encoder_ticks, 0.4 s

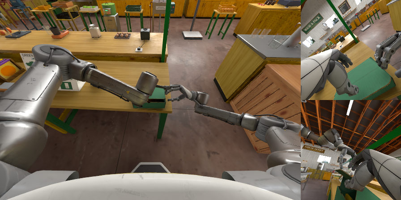R joints 35 52 -67 86 10 57 66, 552 -118 968, -14 92 -36, 35 38 86, 40, tips 14 23 134, 25 79 135, 7 79 135, -11 80 131. L joints 83 37 -96 126 29 -89 115, 586 -6 1006, 19 0 -98, -98 1 -19, 69, tips 12 -8 134, 25 -93 136, 6 -94 135, -12 -94 131. Torso joints 771. Base. Head 0 52. Camera 132 -2 1462, 62 0 -79, 0 -100 0
2443,2645,1281,3026,2165,2701,2803,40,14,23,134,25,79,135,7,79,135,-11,80,131,2991,2470,958,3477,2379,1035,3356,69,12,-8,134,25,-93,136,6,-94,135,-12,-94,131,771,0,0,2048,2049,2634

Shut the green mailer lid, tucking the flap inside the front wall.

2522,2675,1229,2985,2116,2667,2873,69,11,8,134,25,94,135,7,94,135,-11,94,131,2979,2466,950,3477,2364,1033,3362,69,12,-8,134,25,-93,136,6,-94,135,-12,-94,131,771,0,0,2048,2050,2634
